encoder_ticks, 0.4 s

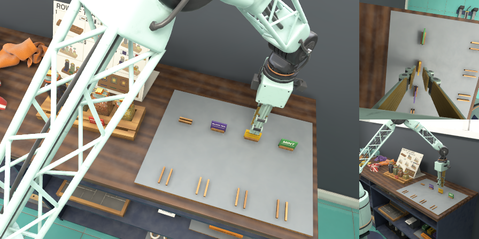R joints 36 37 96 0 47 -126, 680 -469 916, 0 0 -100, -100 0 0, 26. Torso joints 22. Base. Camera 50 -351 1656, 60 15 -78, 29 -96 4
2456,2468,3142,2049,2582,614,26,22,0,0,2048

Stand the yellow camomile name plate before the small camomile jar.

2457,2486,3148,2049,2557,613,26,22,0,0,2048
